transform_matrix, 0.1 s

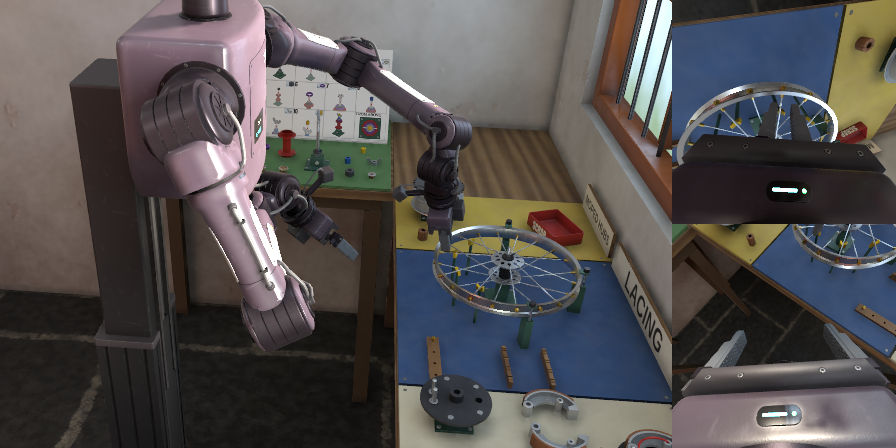R 259 158 171, 49 44 -75, 67 -74 0, 110. L 505 271 121, 21 24 -95, 18 94 27, 17. Base. Camera 314 -1125 952, -3 87 -50, 100 6 4
right matrix: 0.562 0.669 0.487 0.259 0.504 -0.744 0.440 0.158 0.657 -0.002 -0.754 0.171; gripper: 0.110
left matrix: -0.961 0.184 0.207 0.505 0.232 0.944 0.236 0.271 -0.152 0.275 -0.949 0.121; gripper: 0.017
base: 0.000 0.000 0.000

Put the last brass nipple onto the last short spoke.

right matrix: 0.562 0.669 0.487 0.259 0.504 -0.744 0.440 0.158 0.656 -0.001 -0.754 0.171
left matrix: -0.976 -0.039 0.215 0.501 -0.007 0.989 0.147 0.252 -0.219 0.142 -0.965 0.139
base: 0.000 0.000 -0.001
